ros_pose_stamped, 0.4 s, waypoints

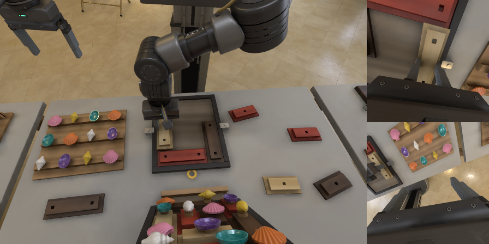R 404 -348 1072, 0 0 -100, 0 -100 0, 110. L 461 -66 826, 0 0 -100, 17 -99 0, 36. Camera 807 32 1393, -54 -4 -84, -9 100 1
right_pose: {position: {x: 0.4042, y: -0.3482, z: 1.0723}, orientation: {x: 1.000, y: 0.000, z: -0.001, w: 0.000}}
right_gripper: {position: 0.1100}
left_pose: {position: {x: 0.4615, y: -0.0655, z: 0.8257}, orientation: {x: -0.996, y: -0.084, z: 0.002, w: 0.001}}
left_gripper: {position: 0.0355}

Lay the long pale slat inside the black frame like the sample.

right_pose: {position: {x: 0.4042, y: -0.3485, z: 1.0722}, orientation: {x: 1.000, y: -0.001, z: -0.001, w: 0.000}}
left_pose: {position: {x: 0.4619, y: -0.0657, z: 0.8241}, orientation: {x: -0.996, y: -0.084, z: 0.001, w: 0.002}}
left_gripper: {position: 0.0315}
